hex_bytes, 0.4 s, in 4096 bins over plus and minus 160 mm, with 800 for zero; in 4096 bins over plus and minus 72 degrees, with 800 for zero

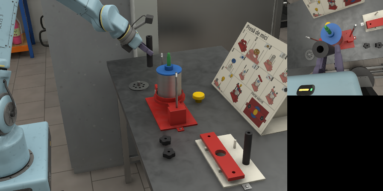R -6 475 1205, 70 70 16, 21 1 -98, 20. Base. Camera 736, -3 47 88, 100 5 0

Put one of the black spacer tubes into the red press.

9013DD8847A7801844FF6800800800
